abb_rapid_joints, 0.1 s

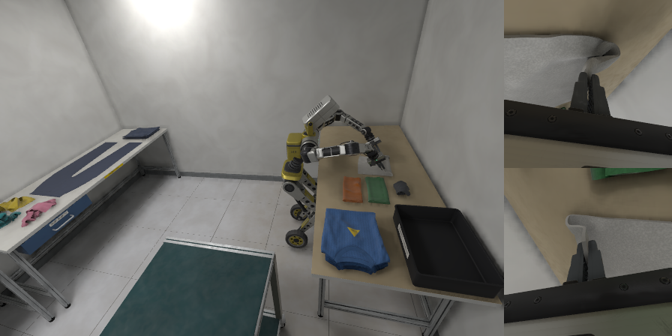R joints 112 18 -124 93 -108 48 -6, 575 -55 858, 58 10 -81, -82 0 -58, 3. L joints 102 46 -114 93 -83 31 125, 583 147 864, 50 -47 -72, 82 -1 57, 4. Torso joints 297. Base. Camera 148 -1687 1913, -29 79 -54, 96 26 -13
T_ROB_R: MoveAbsJ [112.0,18.5,-124.3,93.2,-107.6,47.7,-5.6], vmax, fine, tool0;
T_ROB_R: g_MoveTo 3.2;
T_ROB_L: MoveAbsJ [101.9,46.5,-113.5,93.2,-83.2,31.2,125.0], vmax, fine, tool0;
T_ROB_L: g_MoveTo 4.4;
Set_torso [297.5];
Set_base [0.0,0.0,0.0];

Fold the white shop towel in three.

T_ROB_R: MoveAbsJ [111.5,18.7,-125.2,96.2,-113.3,47.7,0.1], vmax, fine, tool0;
T_ROB_R: g_MoveTo 0.0;
T_ROB_L: MoveAbsJ [101.7,48.0,-115.4,96.4,-88.3,28.3,129.0], vmax, fine, tool0;
T_ROB_L: g_MoveTo 2.3;
Set_base [-0.1,-0.1,0.0];
